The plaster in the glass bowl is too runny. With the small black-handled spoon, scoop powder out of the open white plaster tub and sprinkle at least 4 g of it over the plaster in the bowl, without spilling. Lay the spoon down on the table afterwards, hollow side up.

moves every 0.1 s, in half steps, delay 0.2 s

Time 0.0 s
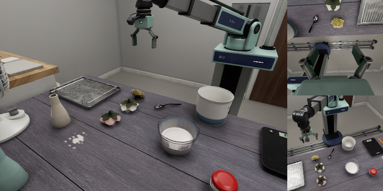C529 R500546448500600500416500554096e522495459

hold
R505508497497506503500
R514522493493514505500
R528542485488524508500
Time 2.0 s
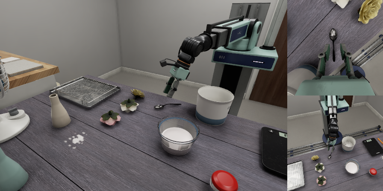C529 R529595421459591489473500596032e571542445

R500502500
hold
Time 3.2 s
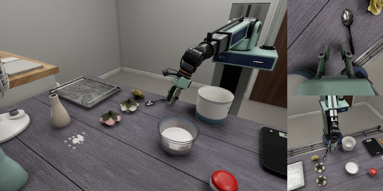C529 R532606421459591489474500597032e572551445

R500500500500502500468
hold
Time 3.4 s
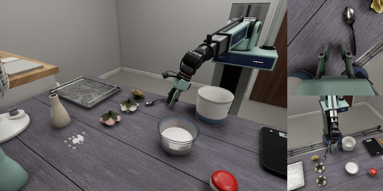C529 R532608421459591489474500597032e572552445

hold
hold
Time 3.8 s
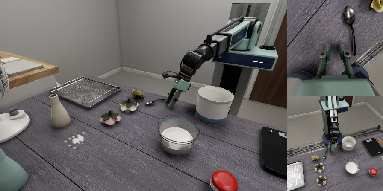C529 R532608421459591490475500597004e572552444

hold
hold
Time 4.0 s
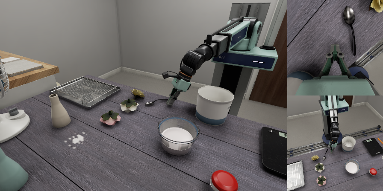C529 R532608421459591490475500597000e572552444

R499486502500498500532
R496468505
R483454517500492500500
R470450530500486500500
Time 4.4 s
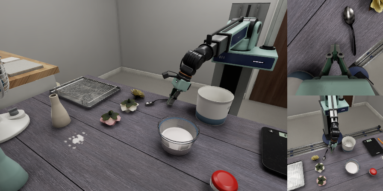C529 R531607421459591489474500597000e572552445

R454462543500480500500
R449476549499478502500
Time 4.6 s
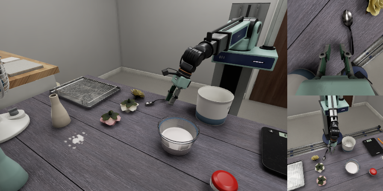C529 R531603422459591489473500596033e572548446

R454490543499480502500
R465496533500484500500
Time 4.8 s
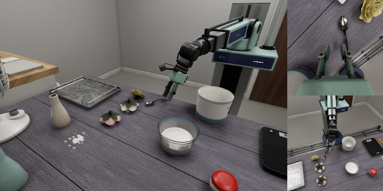C529 R527599426460591487468500595032e568545450

R479498519
hold
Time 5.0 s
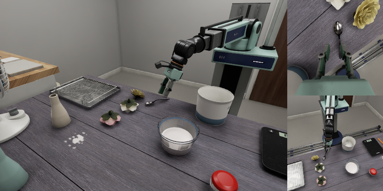C529 R522598431461591483460500592032e563544456

hold
hold
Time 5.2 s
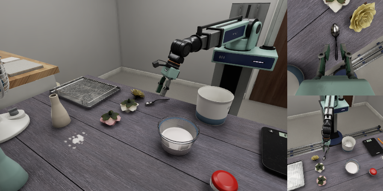C529 R520598432462591482458500591032e562544457

R497512500488500495500
R497526500479500491500
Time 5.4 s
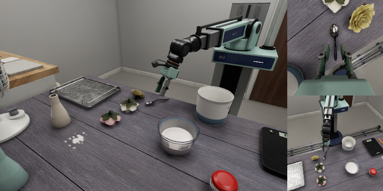C529 R520598432462591482458500591032e562544457

R496536502479500491500
R497540500485500493500
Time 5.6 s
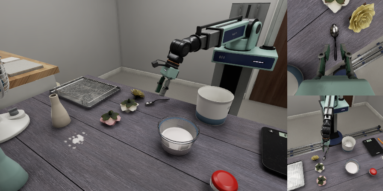C529 R520599432463591479458504591032e561546460

R497536500
R500530500
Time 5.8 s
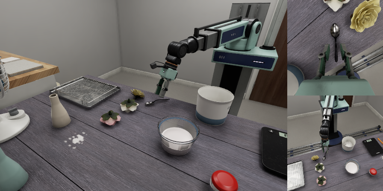C529 R519602432466590473458511590032e559549462

R500520500
hold
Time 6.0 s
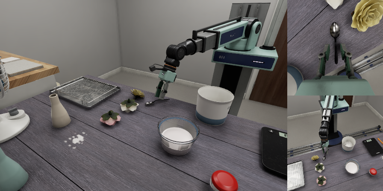C529 R519605432467590471458513590032e559551462

hold
R500500500500500500468
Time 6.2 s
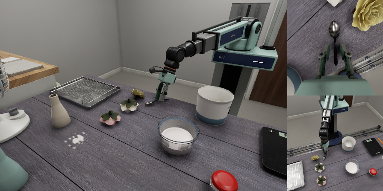C529 R519607432467590471458513590032e559552462

hold
hold
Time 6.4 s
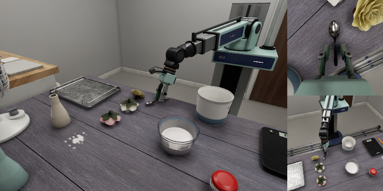C529 R519607432467590471458513590032e559552462

hold
hold
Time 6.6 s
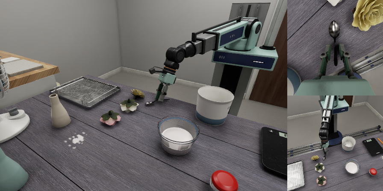C529 R519607432467590471458513590015e559552462

hold
hold
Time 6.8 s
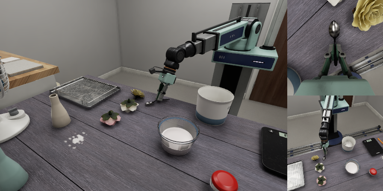C529 R519607432467590471458513590006e559552462

hold
R505482497501502498500
R511462493503504497500
R520438488505508494500
R532424483505510491500
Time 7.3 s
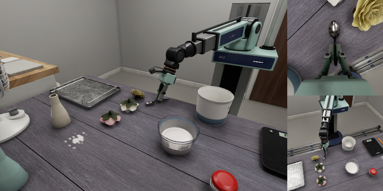C529 R520606432467590472459513590006e559550462

R544412474507514488500
R558406467510516485500
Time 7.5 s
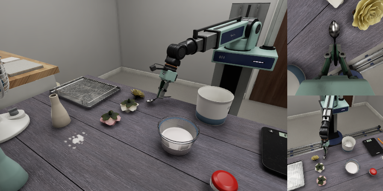C529 R522600431468591474461512591006e561544459

R567406462510518482500
R574408457509520479500
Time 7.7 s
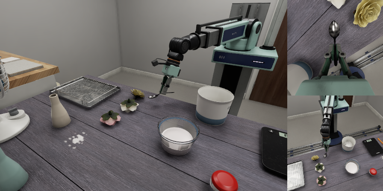C529 R526592429471593477466512593006e563536455

R578414456509522479500
R584418452509522476500
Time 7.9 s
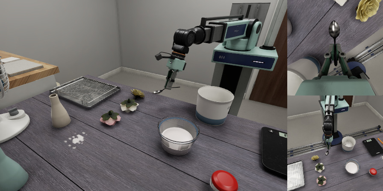C529 R532583425475595482472511595006e566528450

R589426449509524474500
R594434446509524471500
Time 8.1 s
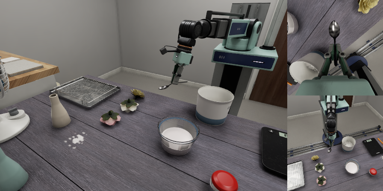C529 R539576421480597486479509597006e570521445

R596448444509526471500
R594460443508526468500
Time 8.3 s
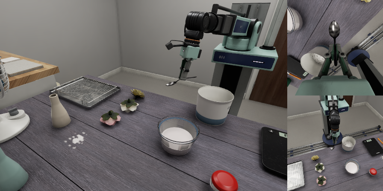C529 R545571418485598489485508598006e571518442

R590474445507528467500
R587482445504528467500
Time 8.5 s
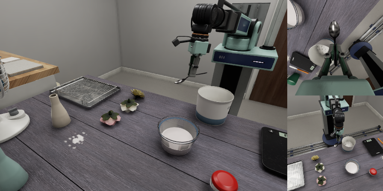C529 R555565412494600494495506600006e575511433

R585490448502528466500
R580492450500528466500
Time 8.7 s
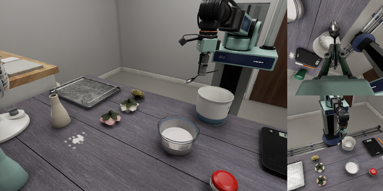C529 R563562407504600496504504600006e577510427

R575500453500526466500
R570504456497524469500
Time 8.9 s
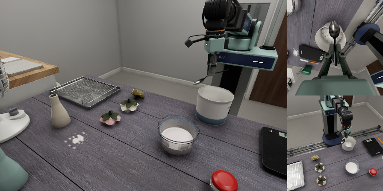C529 R571561402513599496513503599006e578510424

R556508466496520473500
R540506476497516482500
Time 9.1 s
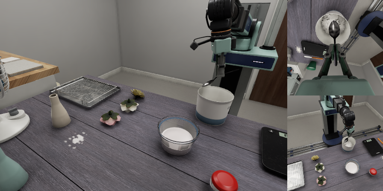C529 R577561398523597494522501598006e579511421

R520504488
R509502495498504496500
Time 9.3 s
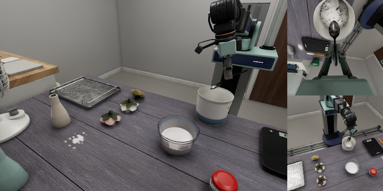C529 R582562395530595491527500596006e580512420

hold
hold
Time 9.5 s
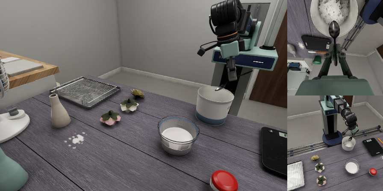C529 R584562394532594490530500595006e580513420

hold
R496514502500500497500
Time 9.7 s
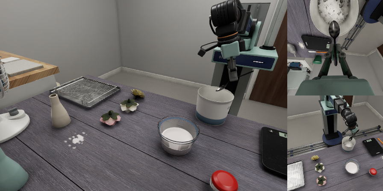C529 R584562394532594490530500595006e580513420

R495532503498500493500
R491554505496500489500
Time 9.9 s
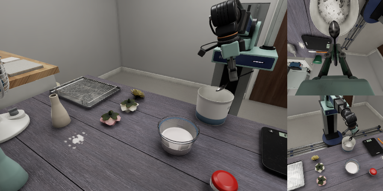C529 R584563394533594490530500595006e580513420

R486566507496500486500
R484572507494500485500
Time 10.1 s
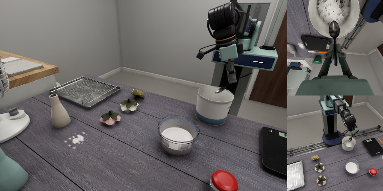C529 R583567395536593489530500595006e578517421

R481570508494500485500
R481564508496500486500
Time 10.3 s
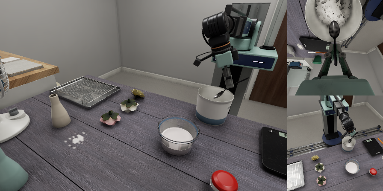C529 R582573395540591487530500595006e575524422

R481556508498500490500
R479548506
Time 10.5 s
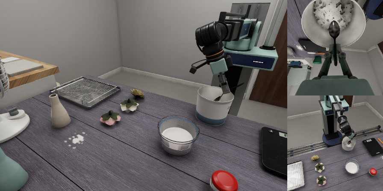C529 R581578396543589486530500595006e573527423

R476540507
R472532508
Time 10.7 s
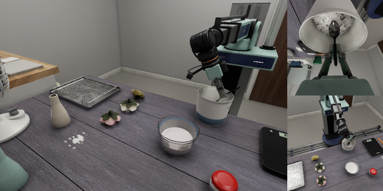C529 R579584397546588485530500595006e569534424

R471528510502500504500
R475526508504500511500
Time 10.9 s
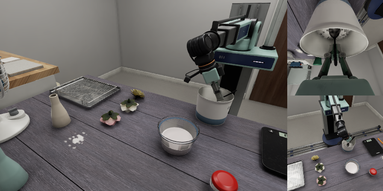C529 R576587397546587485530500595006e567537424

R482524506506500521500
R486518504508500528500
